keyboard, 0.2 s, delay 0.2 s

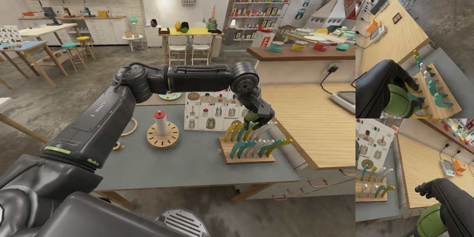R 421 219 133, 1 100 1, 53 -1 85, 96, tips 15 -12 123, 21 106 124, 4 106 125, -13 107 122, -28 104 102. L 276 345 288, 1 100 2, -100 1 -4, 6, tips 15 -32 124, 15 -62 125, 6 -43 74, -10 -40 66, -21 -39 60. Base. Head 17 46. Camera 1415, 0 72 70, 100 0 0

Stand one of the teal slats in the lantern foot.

L> d1 f23 s2
